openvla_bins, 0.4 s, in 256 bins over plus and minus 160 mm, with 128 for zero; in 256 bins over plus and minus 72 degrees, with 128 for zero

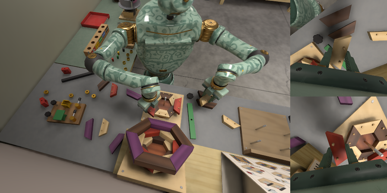R 18 60 733, 0 49 87, 67 -64 37, 36. L 343 6 762, 0 50 86, 55 72 -42, 36. Base. Camera 790, -1 -50 -87

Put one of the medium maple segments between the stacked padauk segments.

157 131 133 128 129 129 62 128 128 128 128 128 128 0 128 128 128
